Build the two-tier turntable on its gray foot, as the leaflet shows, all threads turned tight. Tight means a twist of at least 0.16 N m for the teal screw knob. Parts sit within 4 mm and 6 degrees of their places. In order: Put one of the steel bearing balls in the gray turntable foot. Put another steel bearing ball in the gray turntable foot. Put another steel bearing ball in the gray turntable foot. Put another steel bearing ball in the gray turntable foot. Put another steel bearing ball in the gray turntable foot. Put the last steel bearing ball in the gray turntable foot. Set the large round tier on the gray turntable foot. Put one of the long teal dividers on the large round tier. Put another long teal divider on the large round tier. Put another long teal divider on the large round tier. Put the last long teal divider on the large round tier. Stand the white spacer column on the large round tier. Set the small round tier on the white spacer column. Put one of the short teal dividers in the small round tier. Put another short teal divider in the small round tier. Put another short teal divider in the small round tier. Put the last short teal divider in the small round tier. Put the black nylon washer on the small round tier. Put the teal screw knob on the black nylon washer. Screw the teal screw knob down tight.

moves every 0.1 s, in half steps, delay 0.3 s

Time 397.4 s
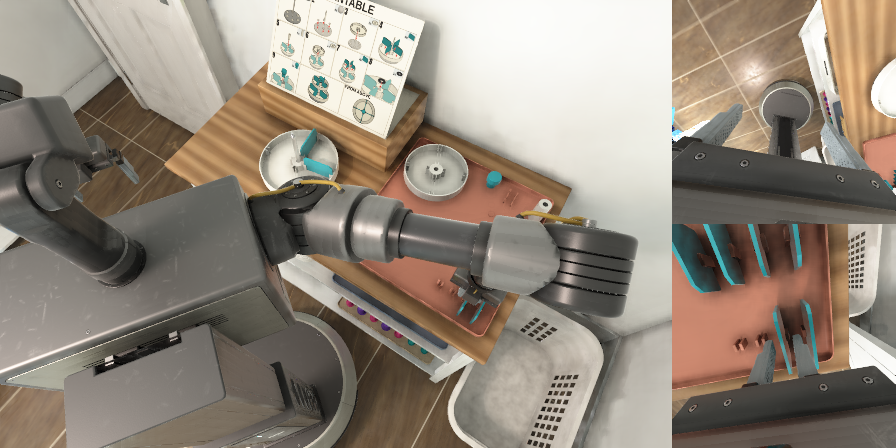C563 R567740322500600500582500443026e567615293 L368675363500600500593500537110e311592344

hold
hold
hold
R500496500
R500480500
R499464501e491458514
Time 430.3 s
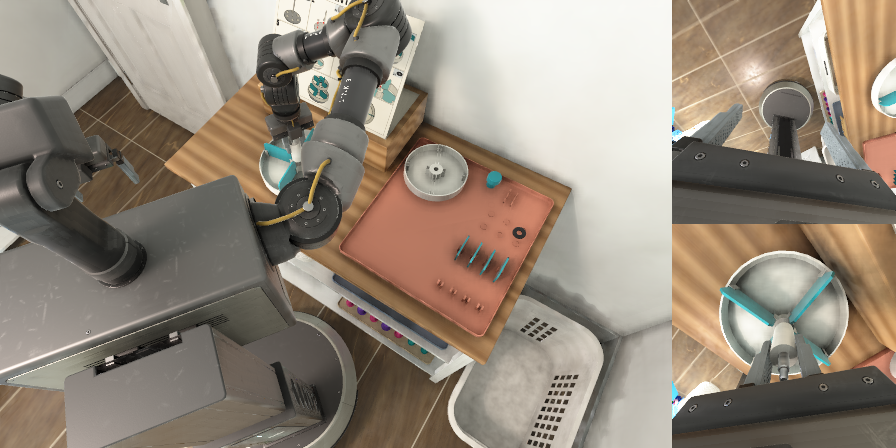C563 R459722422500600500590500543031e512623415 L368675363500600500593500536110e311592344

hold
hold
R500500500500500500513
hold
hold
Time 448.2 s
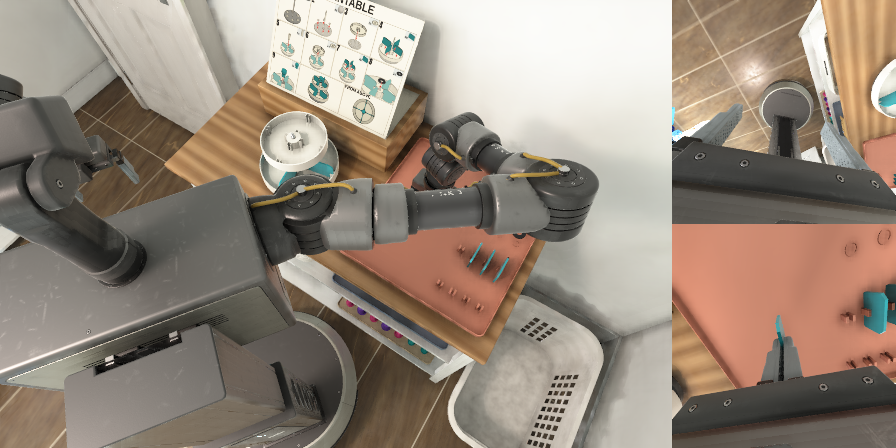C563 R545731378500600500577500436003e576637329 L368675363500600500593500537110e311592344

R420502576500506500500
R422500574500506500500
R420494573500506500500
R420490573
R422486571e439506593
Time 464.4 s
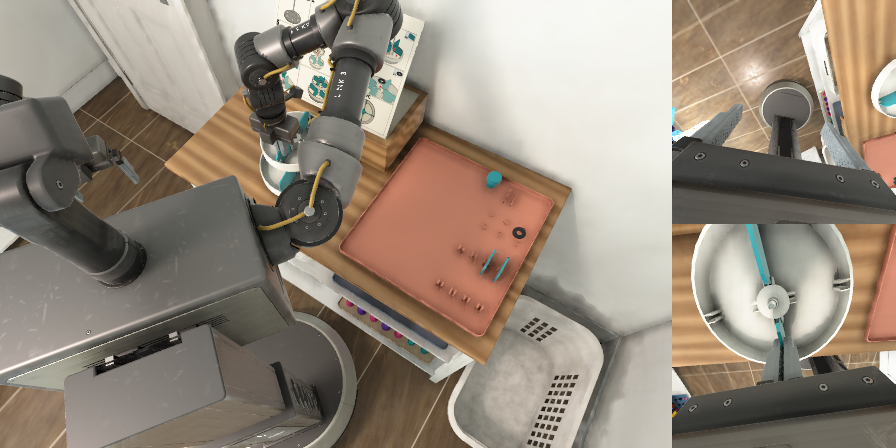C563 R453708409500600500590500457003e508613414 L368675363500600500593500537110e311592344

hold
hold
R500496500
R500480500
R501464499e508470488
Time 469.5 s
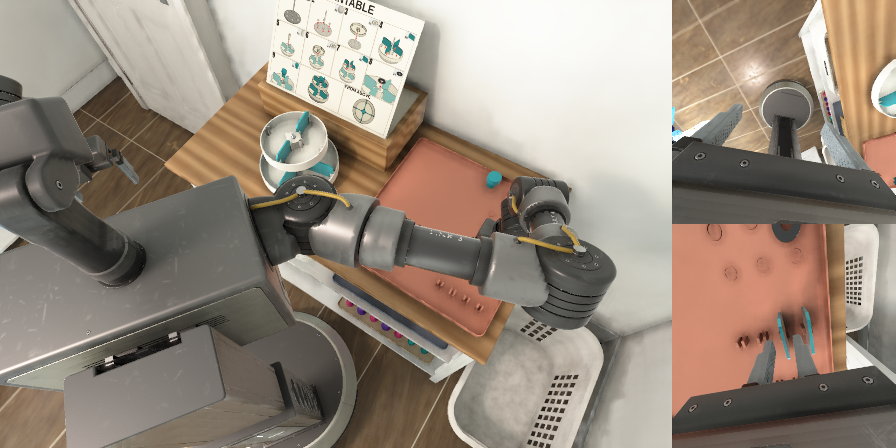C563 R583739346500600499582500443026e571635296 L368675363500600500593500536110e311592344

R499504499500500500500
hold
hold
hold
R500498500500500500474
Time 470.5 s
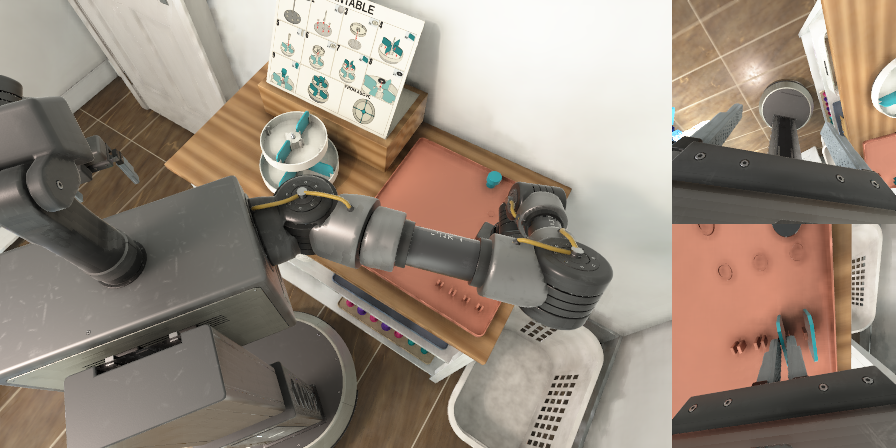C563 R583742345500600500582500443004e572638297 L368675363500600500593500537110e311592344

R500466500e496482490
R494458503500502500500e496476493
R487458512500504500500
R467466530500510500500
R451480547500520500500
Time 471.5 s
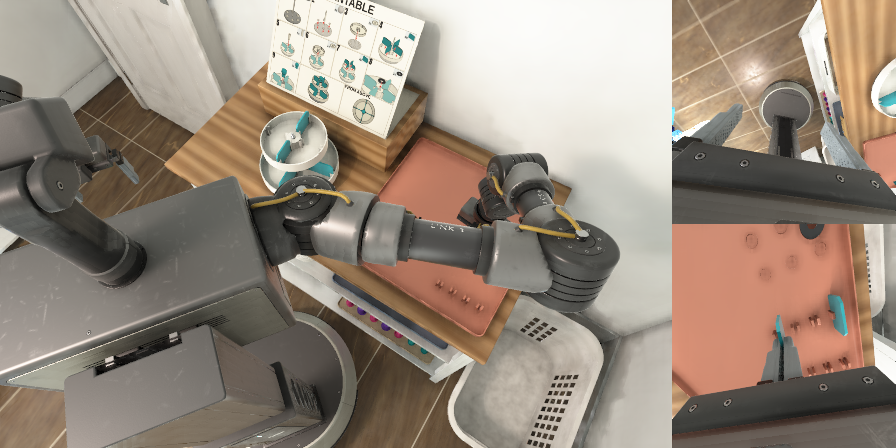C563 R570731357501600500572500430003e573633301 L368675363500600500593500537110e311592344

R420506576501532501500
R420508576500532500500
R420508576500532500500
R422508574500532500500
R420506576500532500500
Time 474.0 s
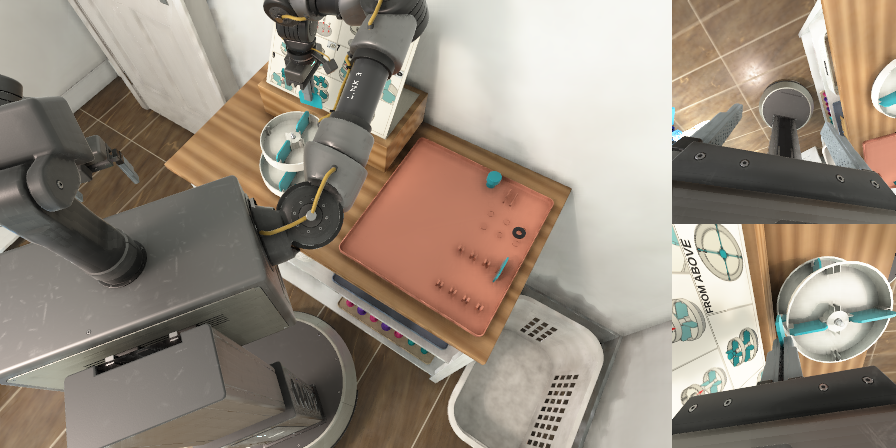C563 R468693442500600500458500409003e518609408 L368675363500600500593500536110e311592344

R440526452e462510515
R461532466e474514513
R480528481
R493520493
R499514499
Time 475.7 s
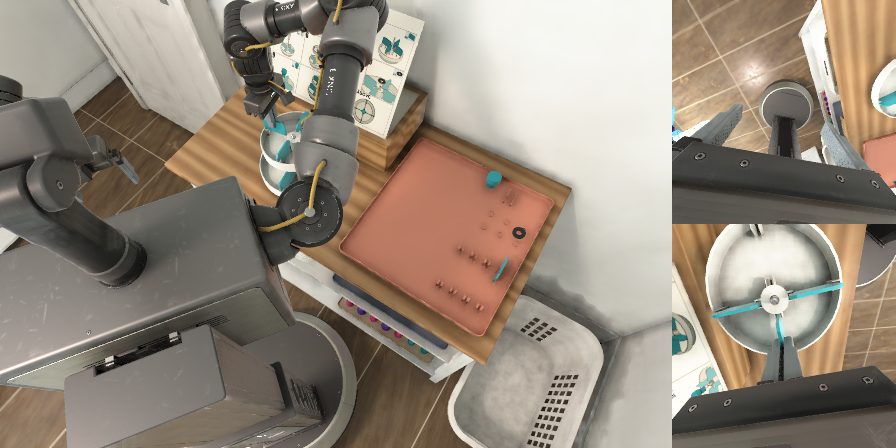C563 R447703428500600500458500409003e501611414 L368675363500600500593500537110e311592344

R500510500
hold
hold
hold
hold
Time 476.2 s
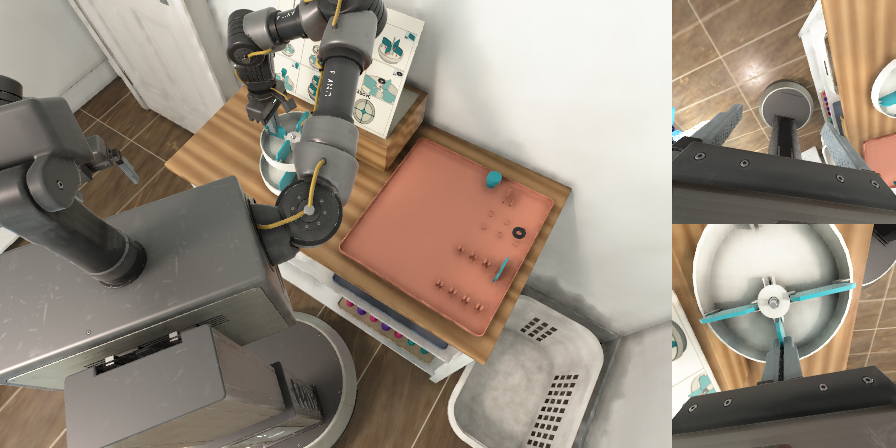C563 R447708428500600500457500409003e501614416 L368675363500600500593500537110e311592344

hold
hold
R500502500499502501523
hold
R501500499500500500500
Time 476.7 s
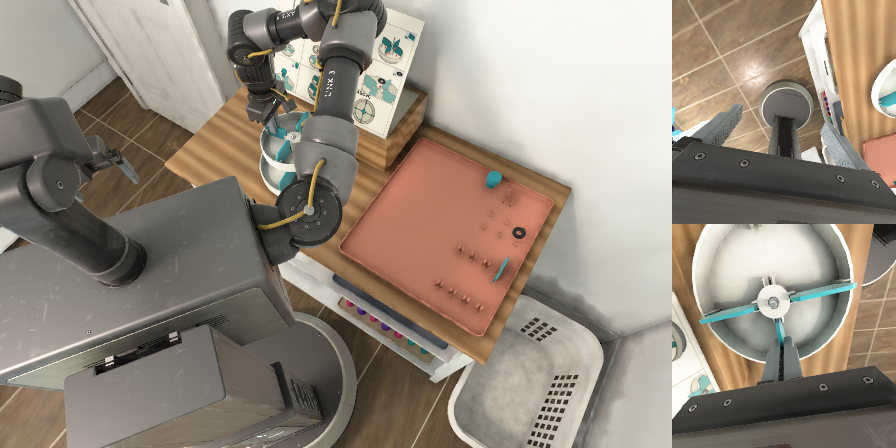C563 R447708428500600500457500410003e501614416 L368675363500600500593500537110e311592344

hold
R500500500
hold
R500496500
R500480500
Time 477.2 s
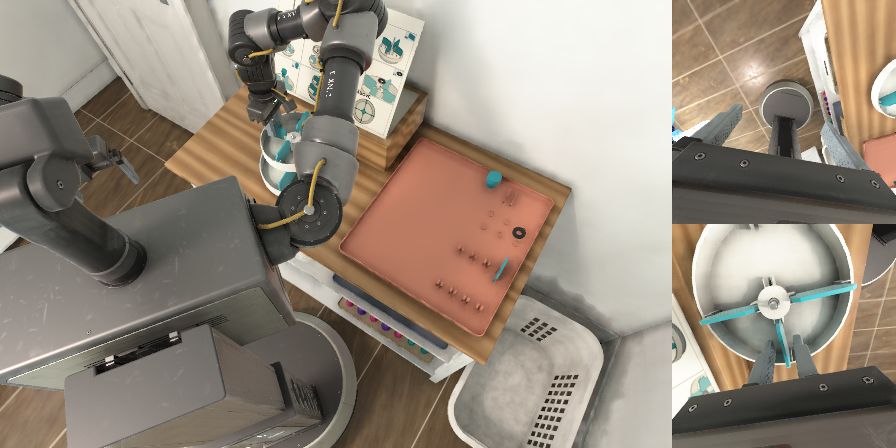C563 R447708428500600500457500410026e501614416 L368675363500600500593500536110e311592344

R501464501
R514458506500496500500e515470487
R532460511500492500500e528472483
R558468522500486500500e549482480
R582478531500478500500e566492475
R598494533500474500500e573502474
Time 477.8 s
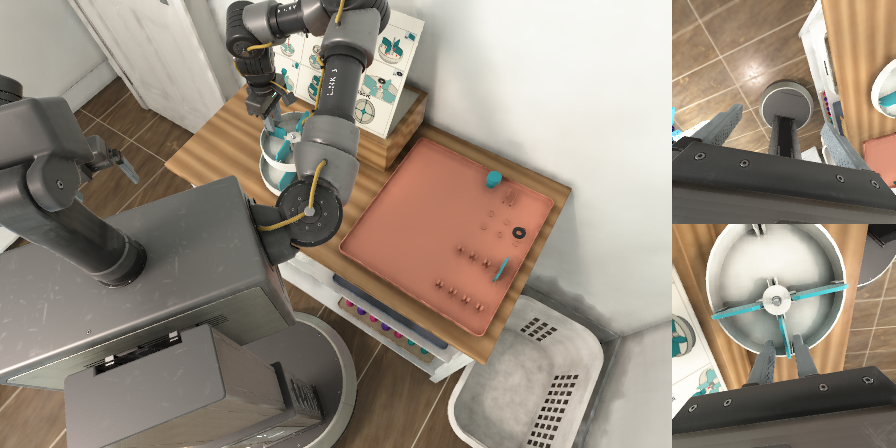C563 R448702428500600500458500409026e503610414 L368675363500600500593500537110e311592344

R603508530500470500500e571512474
R600526520500468500500e569522475
R592544506501466499500e565532476
R584562488501466499500e562540476
R571574471500468500500e561554477
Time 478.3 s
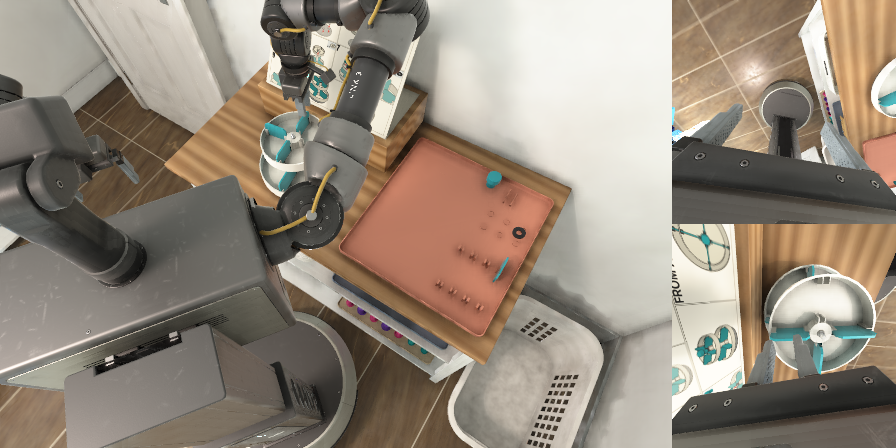C563 R470698436499600500478499402026e520609407 L368675363500600500593500536110e311592344

R557578456500470500500e559562476
R552578447501472499500e556570473
R550574439501474499500e555564466
R550568433500476500500e554558459
R553560427500478500500e560554448
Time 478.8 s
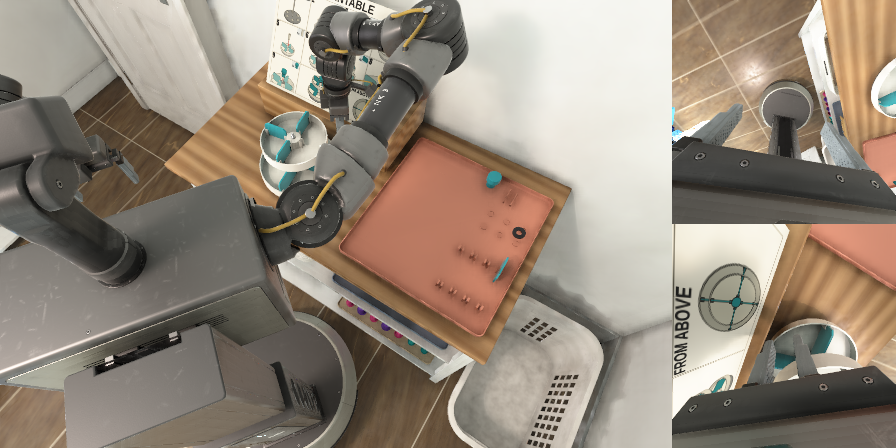C563 R491715432500600499509499400026e538622401 L368675363500600500593500537110e311592344

R557550423500478500500e562546438
R562538422500478500500e563542426
R567528422500480500500e564534409
R572518421500480500500
R574510421500480500500
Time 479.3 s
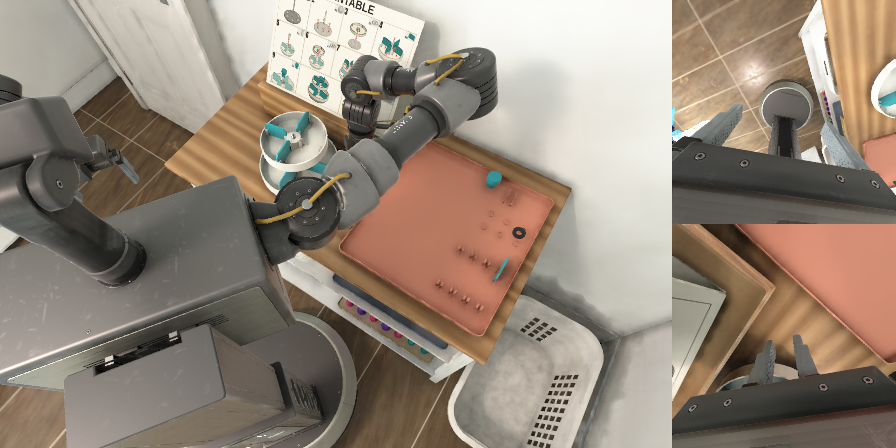C563 R506733413500600500531500405026e554637388 L368675363500600500593500537110e311592344

R577502424500482500500e554518381
R580496424500482500500e544502376
R581494426500482500500e534486377
R581490429500482500500e525474379
R582486430499482499500e515470386
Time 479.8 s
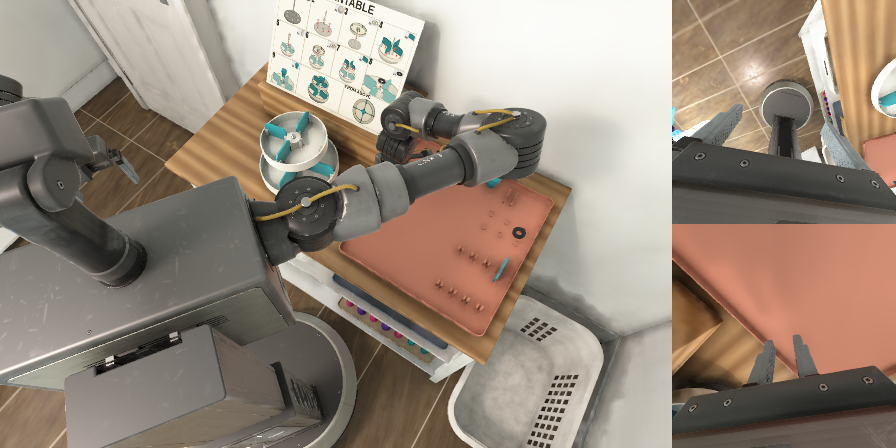C563 R526738392500600500549500413026e570645359 L368675363500600500593500536110e311592344

R582486430499482499500e505472387
R581486432500484500500e498476388
R584484432500484500500e491480395
R584484434500482500500e486478407
R584486434501482499500e481482417
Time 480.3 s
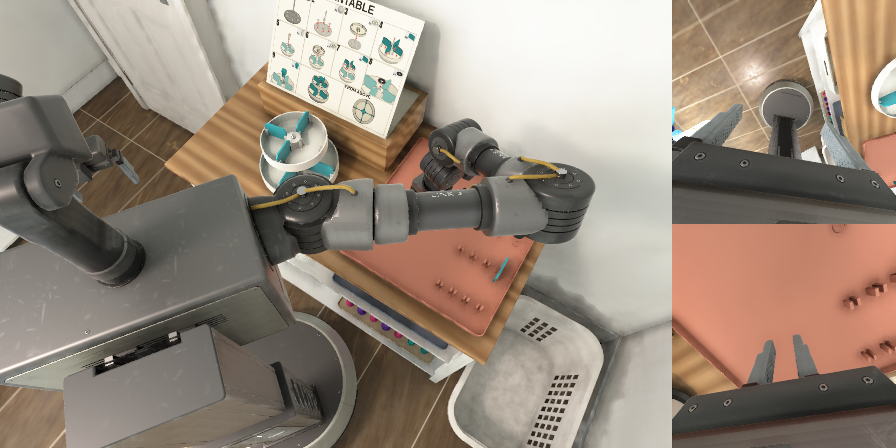C563 R549735373500600500563500422026e576639327 L368675363500600500593500537110e311592344

R584484434501484499500e479482424
R584486434500484500500e480478437
R582492436499484499500e484482455
R576498441499484499500e487488468
R560510453500488500500
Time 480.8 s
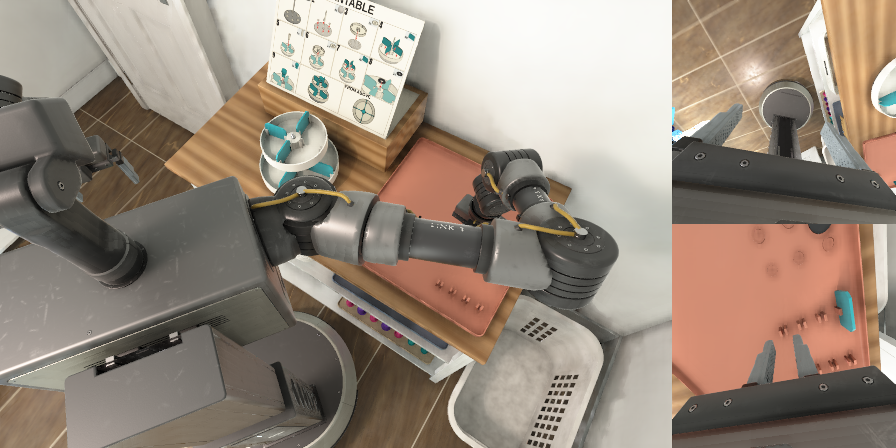C563 R572730355500600500574500433026e573633301 L368675363500600500593500537110e311592344

R540520469500492500500
R518522487
R506520497
R500514500
R500508500
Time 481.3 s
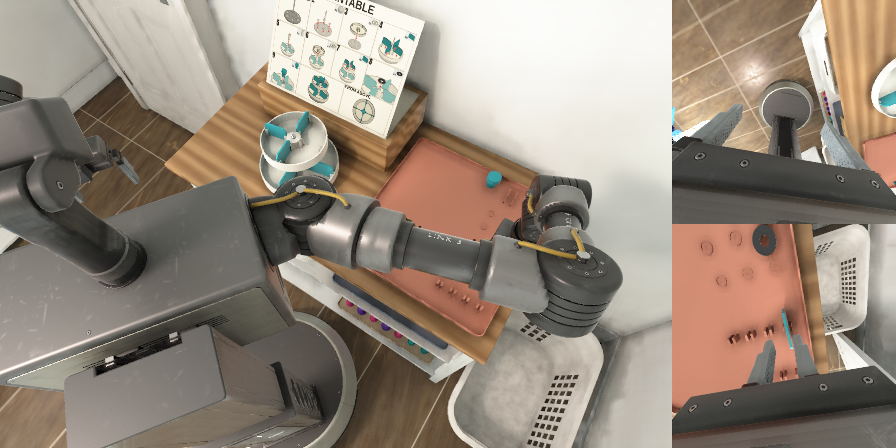C563 R590732341499600500582501443026e570631293 L368675363500600500593500536110e311592344

hold
hold
hold
R497516500
R497532500501498499500
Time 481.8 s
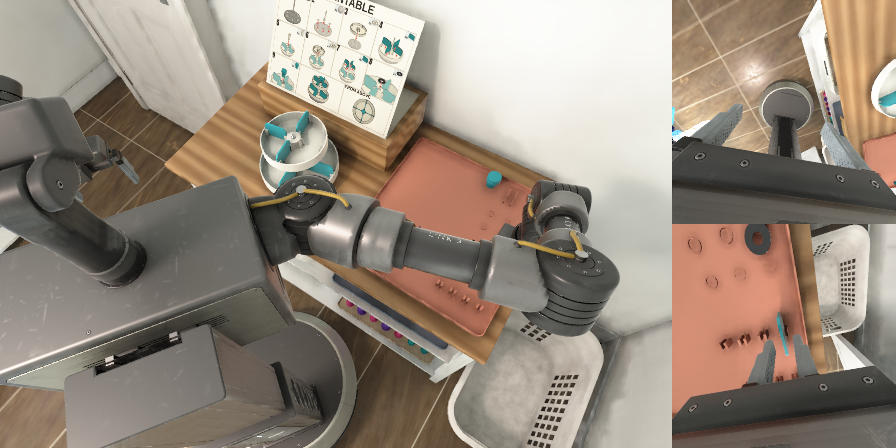C563 R591735340500600500582500443026e570633293 L368675363500600500593500537110e311592344

R497532500
R499524499
R499516499
R499510499
hold
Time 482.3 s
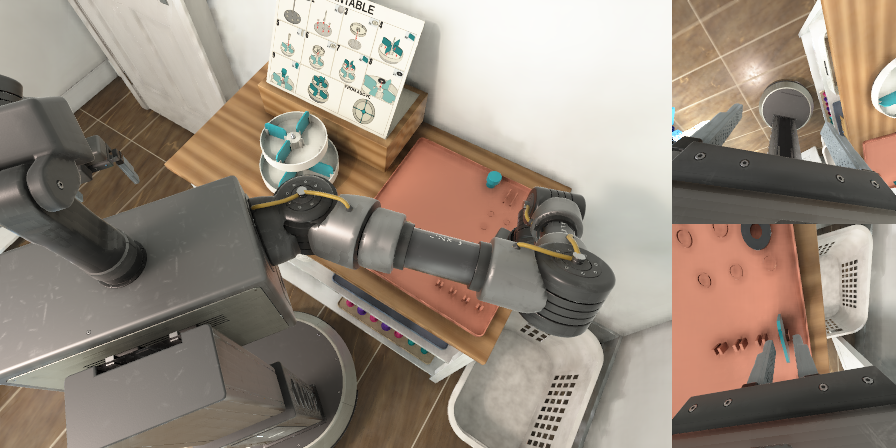C563 R590741341500600500583500444026e571637294 L368675363500600500593500536110e311592344

R500502500
hold
hold
R500498500500500500474
hold
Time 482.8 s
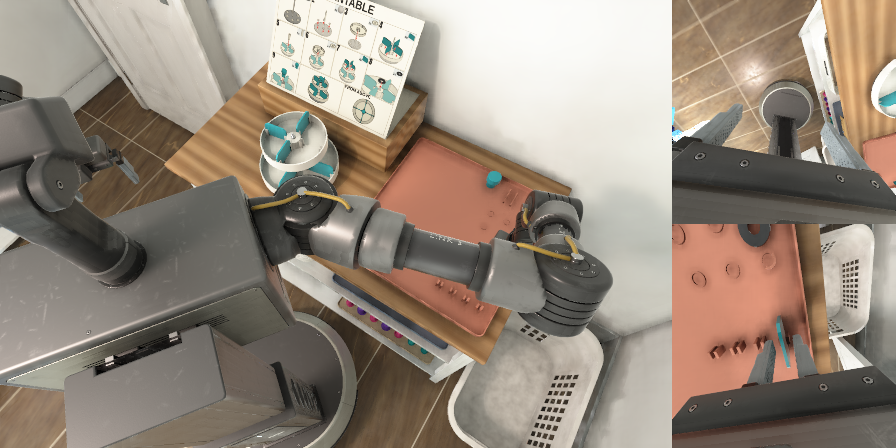C563 R590743340500600500583500444026e571638294 L368675363500600500593500537110e311592344

hold
hold
R500498500e499506496
R500482500
R497464500
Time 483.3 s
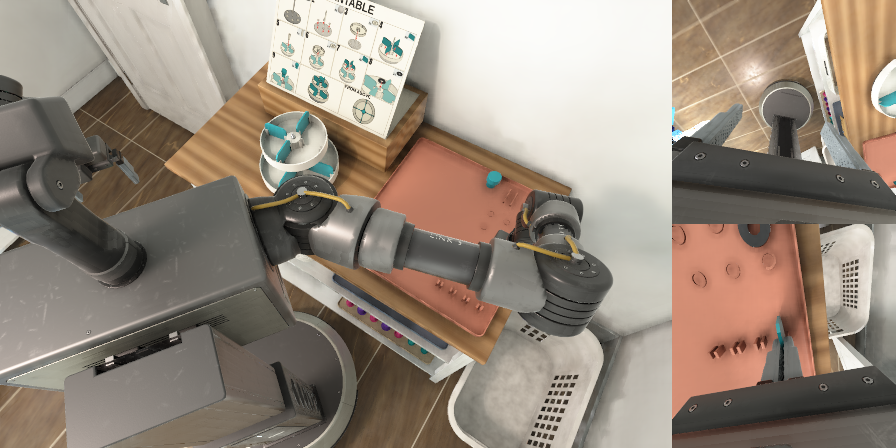C563 R590743340500600500583500444003e571638294 L368675363500600500593500537110e311592344

R493454504500502500500
R485454511500506500500
R462458529500512500500
R440466547500520500500e505492514
R424474559499524501500e511502527
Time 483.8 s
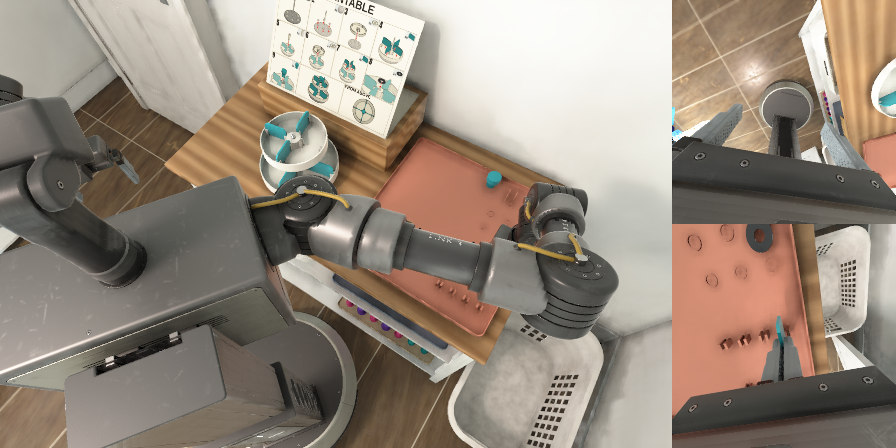C563 R589735341501600500582500443003e570634293 L368675363500600500593500536110e311592344

R416482566499528501500
R415488567500528500500e518488567
R412492567501530501500e517484581
R409498569500530503500e518502591
R412502570499530501500
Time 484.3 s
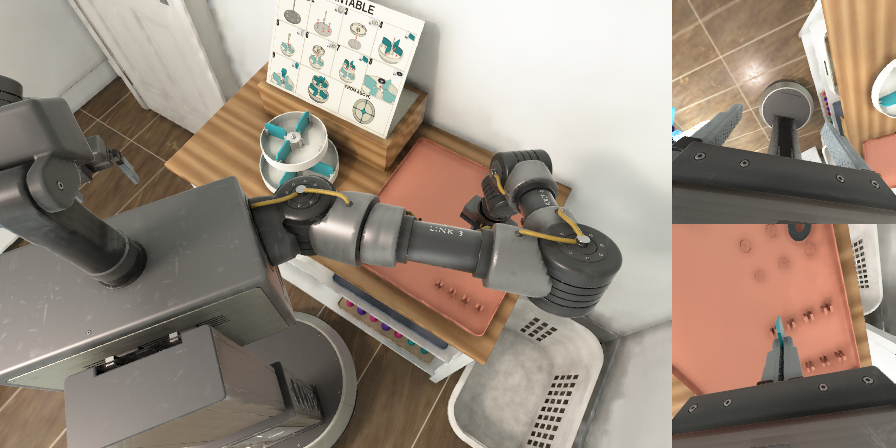C563 R569727357501600500566499425003e573630303 L368675363500600500593500537110e311592344

R413506568500532500500
R415508570500532500500e502508620
R415512570501532501500
R412514570501532501500
R415516570500532500500
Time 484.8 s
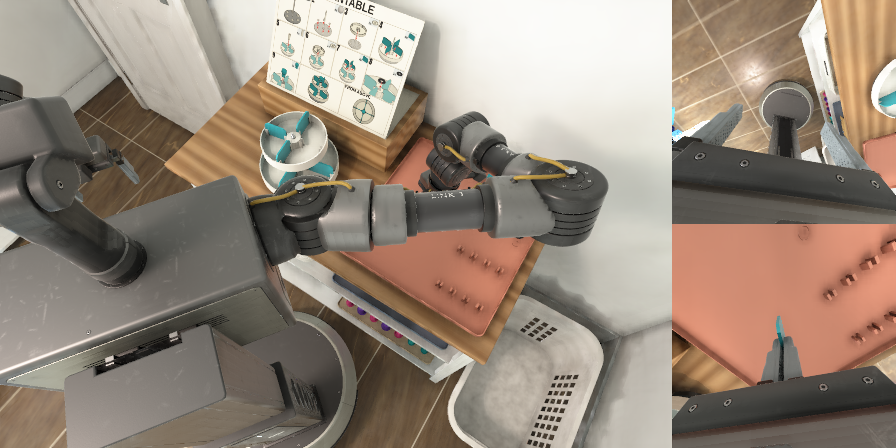C563 R547727374501600500545499410003e576632325 L368675363500600500593500537110e311592344

R417518573500534500500
R419520574500536500500
R420520576500536500500
R426520579500538500500
R431518579500538500500e442528591
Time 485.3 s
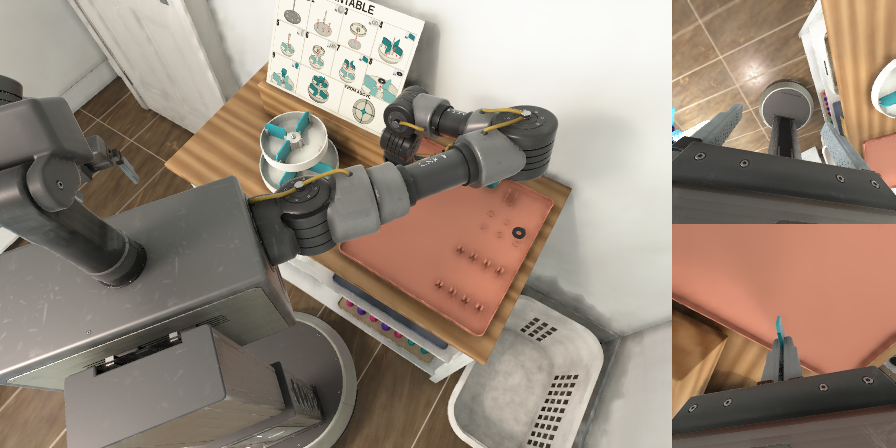C563 R521733395500600500512500401003e568642365 L368675363500600500593500536110e311592344

R440506579503538500500e444514578
R450490578503536500500e449500566
R466466569500532500500e458478552
R476440563500530500500e467458541
R482416552501524499500e475444529
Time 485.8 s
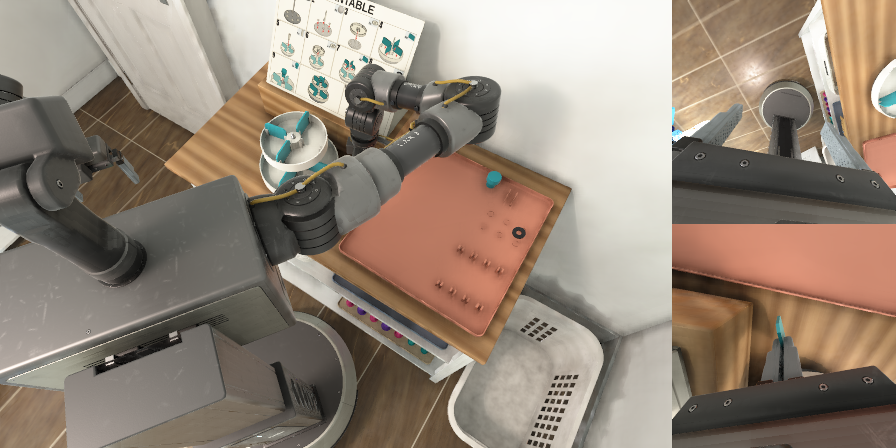C563 R503735417500600500476500403003e553648389 L368675363500600500593500536110e311592344

R484402539500518500500e479434519
R478396523500514500500e477422516
R464400505500510500500e474416513
R444412486e467416514
R428430468e457416515
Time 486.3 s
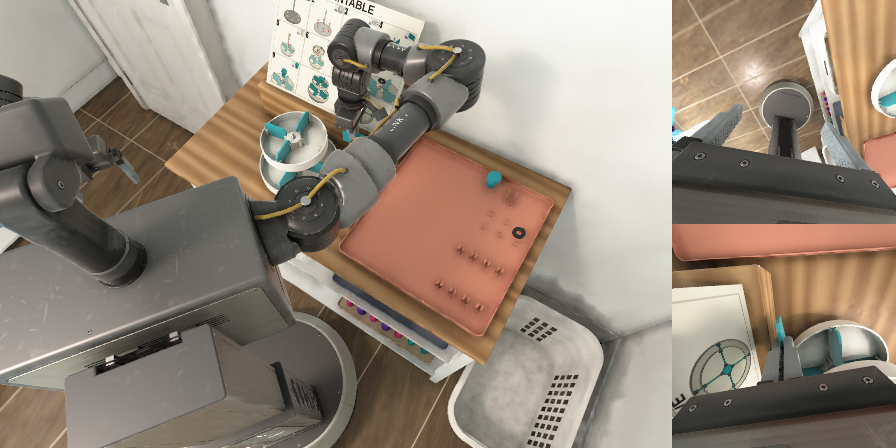C563 R498716429500600500457500410003e547636395 L368675363500600500593500536110e311592344

R416452458499498499500e445420520
R414472454499496499500e437430523
R428494457499494501500
R445510466
R468518480
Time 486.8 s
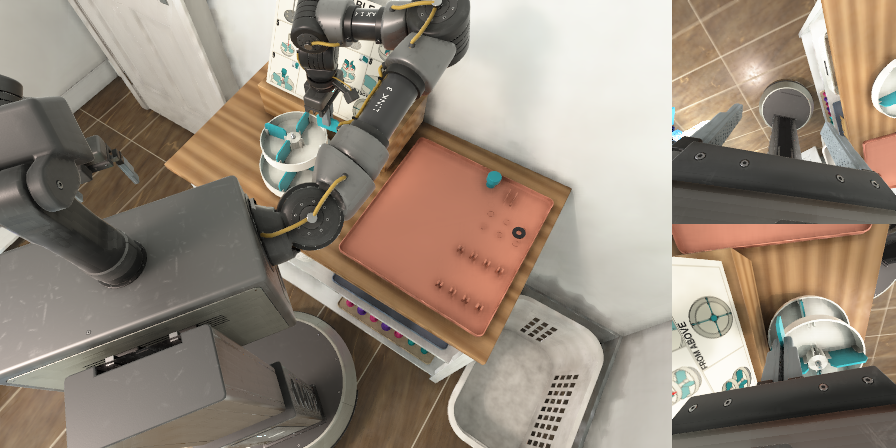C563 R478696421501600501456501410003e532610401 L368675363500600500593500537110e311592344

R488520492499498501500
R496514498
R499508499
R499504499
hold
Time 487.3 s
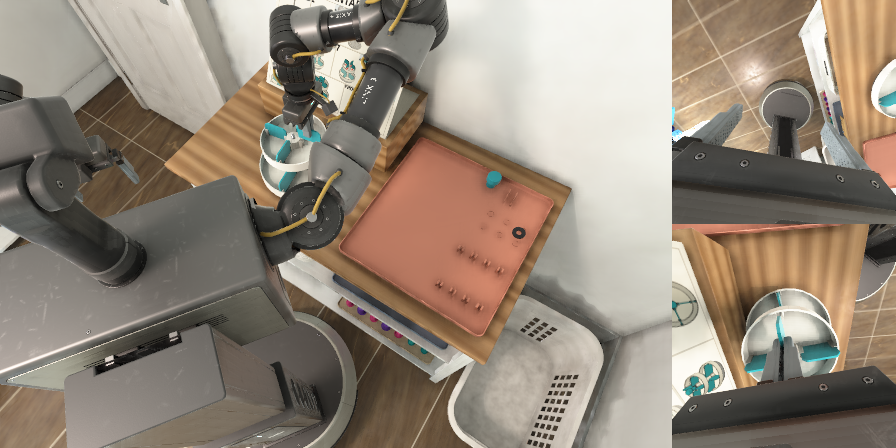C563 R471699416500600500458500409003e527610404 L368675363500600500593500536110e311592344

hold
hold
R503508500500502500500
R503518500
R501522499
R500524500
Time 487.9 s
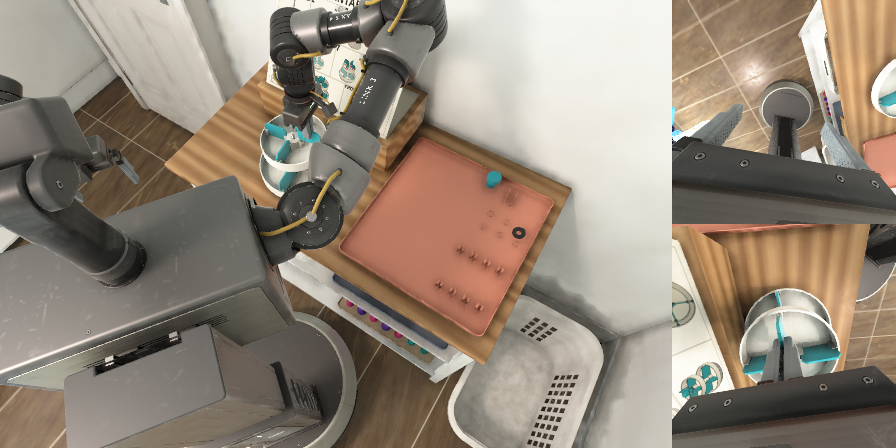C563 R471700416500600500458500409003e527611405 L368675363500600500593500536110e311592344

R500524500
R500522500
R500516500
R500508500
R500504500
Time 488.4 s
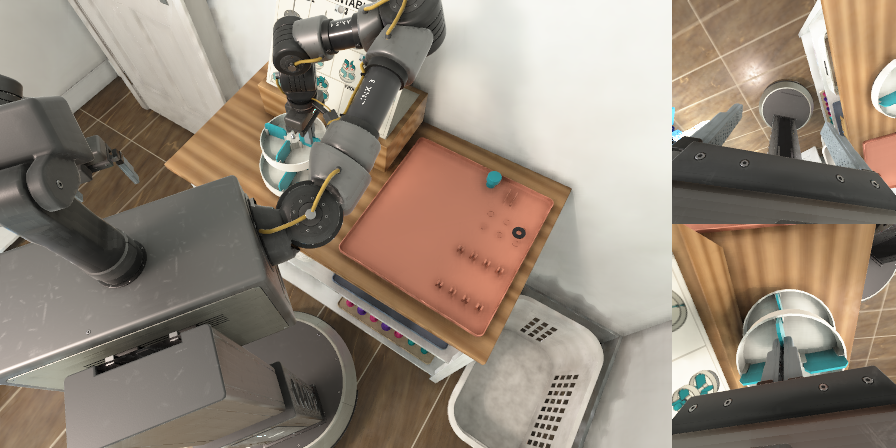C563 R471706416500600500457500410003e526614406 L368675363500600500593500537110e311592344

hold
hold
R499500499500500500539
hold
hold
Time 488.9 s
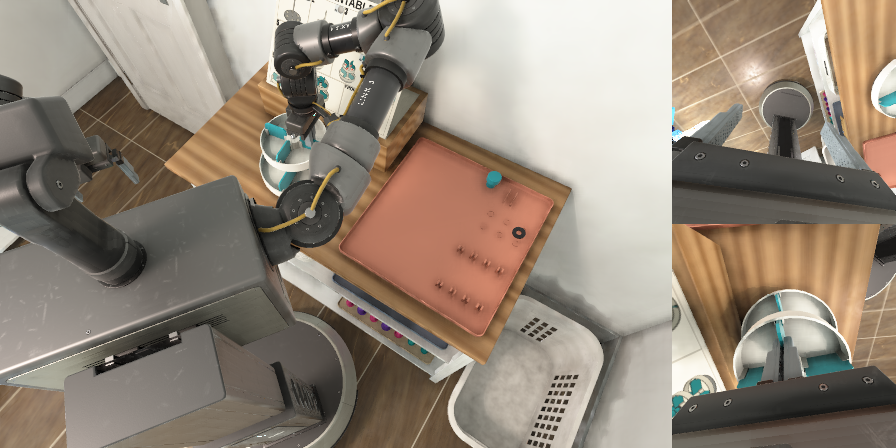C563 R471708416500600500457500410003e526616407 L368675363500600500593500537110e311592344

hold
hold
hold
R500496500
R500480500e502482493
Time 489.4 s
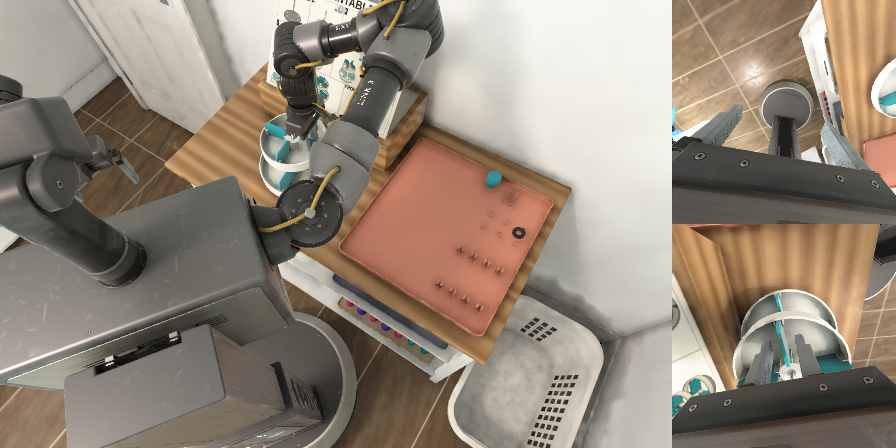C563 R471709416500600500457500410039e526616407 L368675363500600500593500537110e311592344

R501464499
R510462493500498500500
R523472487500496500500
R542494478500490500500
R558518469500482500500
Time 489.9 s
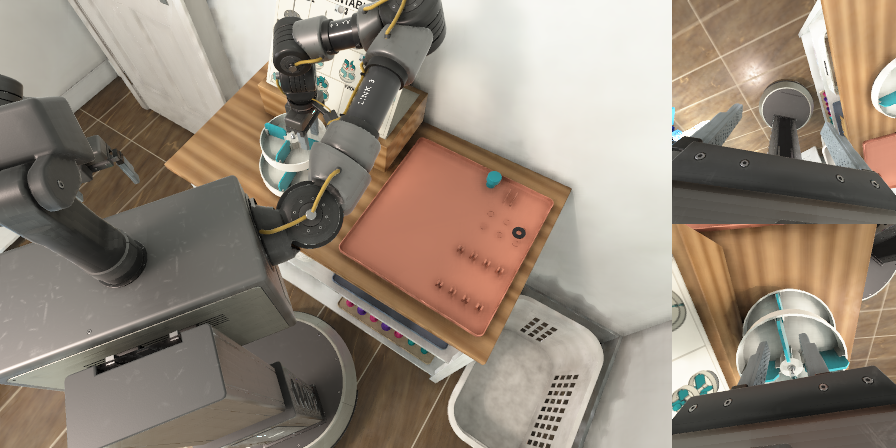C563 R471705416500600500457500410042e526613405 L368675363500600500593500536110e311592344

R560548462500476500500
R553572460500474500500
R540588464500472500500e529552490
R528594469500472500500e519556497
R534594472500470500500e523570490
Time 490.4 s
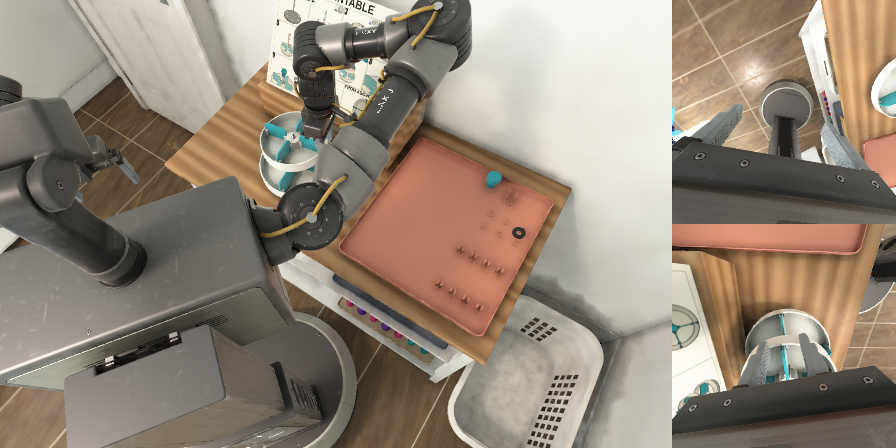C563 R483706409500600500469500405042e539617398 L368675363500600500593500536110e311592344

R546588477500468500500e540578472
R569574481500470500500e559568446
R587556480500472500500e572550421 Le499502499
R597536479503472500500e574532403
R602524478503472500500
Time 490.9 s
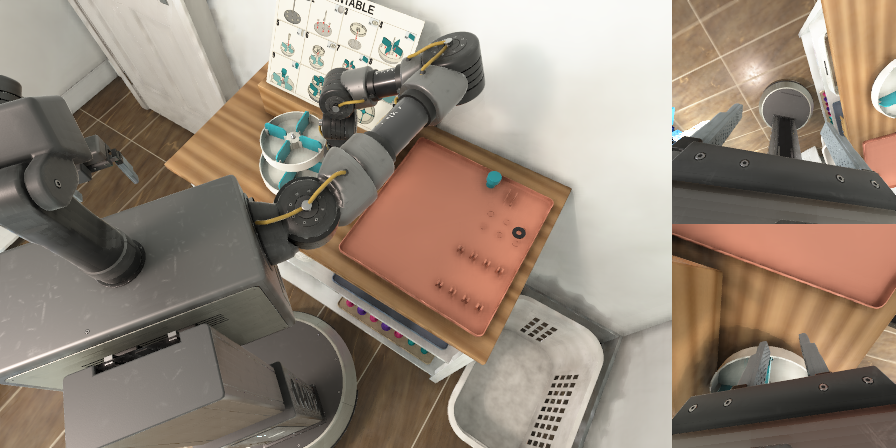C563 R493731401500600499497499400042e547635395 L368675363500600500593500537110e311592344

R602512478500476500500
R604504475500478500500
R605498472501478499500
R600496471501478499500e533502397
R601492468499478499500e524492408
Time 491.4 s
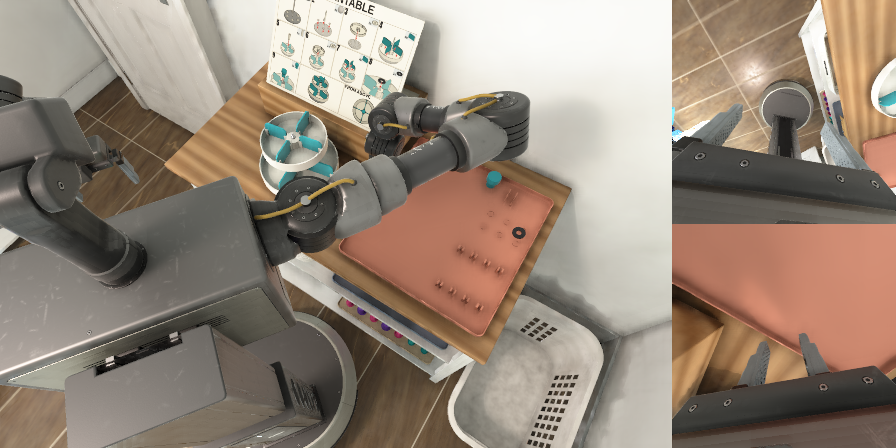C563 R520741396500600500522500402042e566644369 L368675363500600500593500536110e311592344

R603490468499480499500
R602488469501480499500
R601488468501480499500
R599490466500482500500e505474446
R602490466500482500500
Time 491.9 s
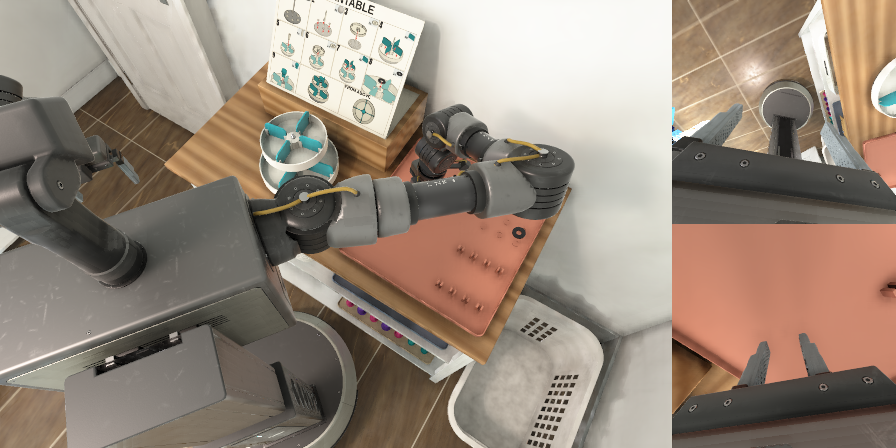C563 R548740388500600499541500409042e575645341 L368675363500600500593500537110e311592344

R602488466500480497500
R601490465500480497500
R602492464500482500500
R601494465500482500500e501490486
R596498466500482497500e499496499
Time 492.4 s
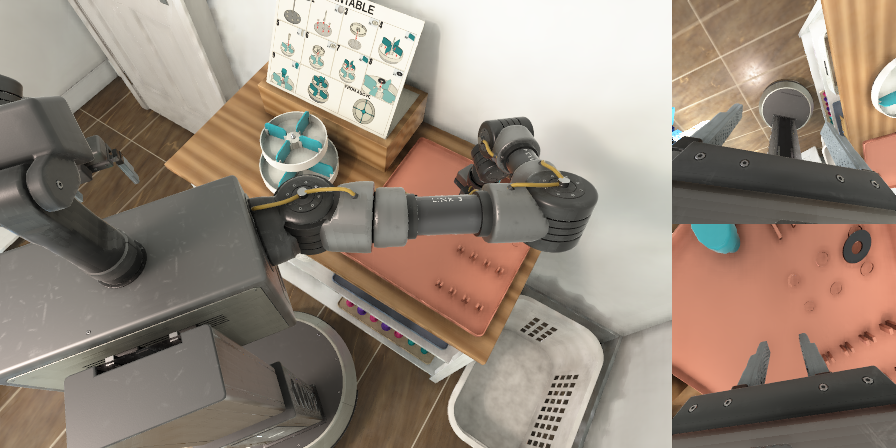C563 R576736379500600500557500418042e576639325 L368675363500600500593500537110e311592344

R589506470500484497500e501496507
R568516476500488500500e502506514
R545524484500492500500
R522526494
R506520500
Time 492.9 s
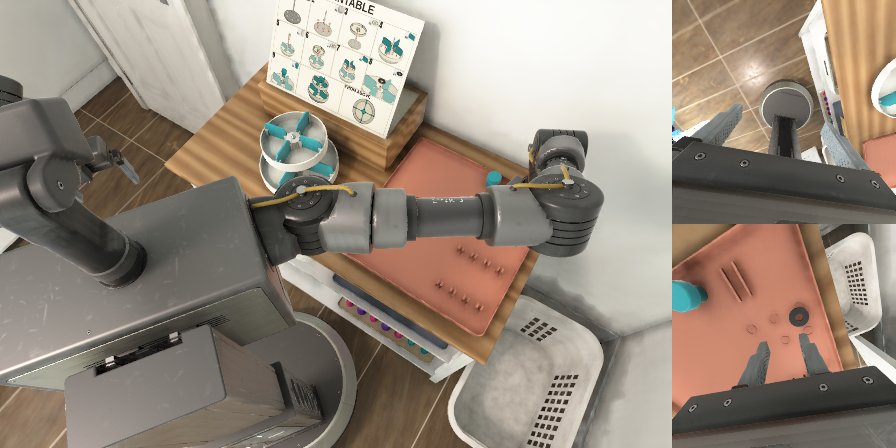C563 R605736369500600500570500429042e576637324 L368675363500600500593500536110e311592344

R499512501
R497506500
R499502499
hold
hold
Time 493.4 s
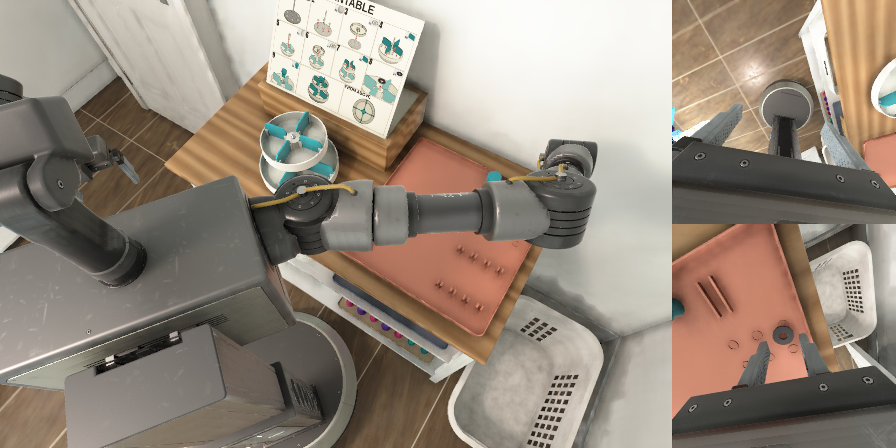C563 R609741368500600500572500431042e576639327 L368675363500600500593500537110e311592344

hold
R497502500500506500500
R497506500500512500500
R497516500500512500500
R497526500501512499500
R499528501
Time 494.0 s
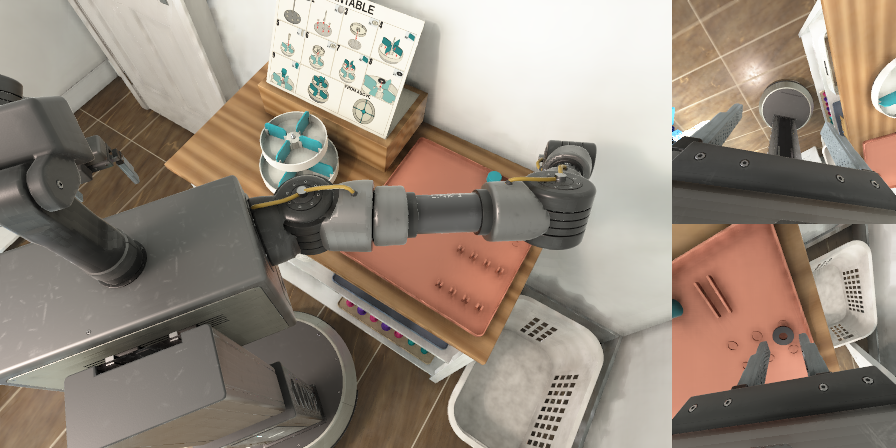C563 R609742368500600500571500430042e576640327 L368675363500600500593500536110e311592344

R500524500499502499500
R500516500
R499510499500500500500
hold
hold
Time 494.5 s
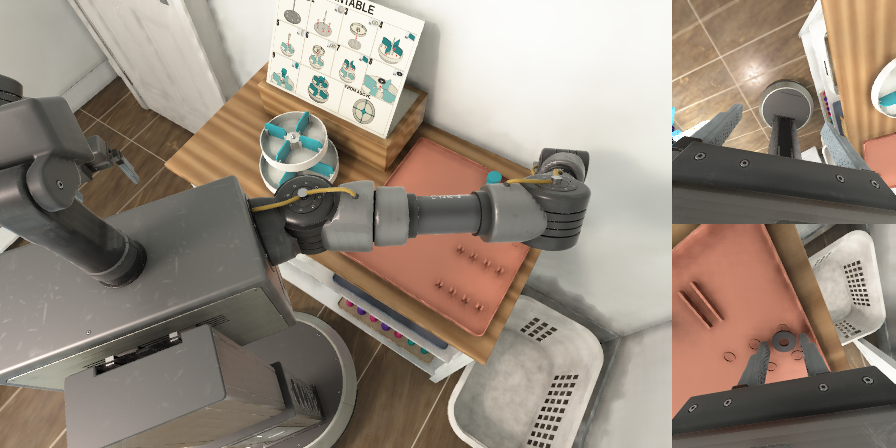C563 R608749368501600500565499424042e576643328 L368675363500600500593500536110e311592344

hold
hold
R500500500
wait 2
R500500500500500500460
R500500500500500500460
R500500500500500500460
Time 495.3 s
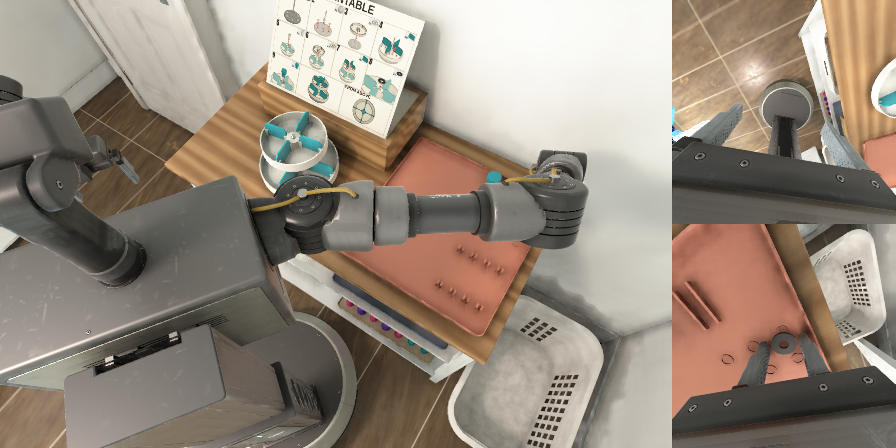C563 R608749368500600500565500424042e576644328 L368675363500600500593500536110e311592344

hold
R500490500
R499474499
R486466502500502500500
R468468510500506500500
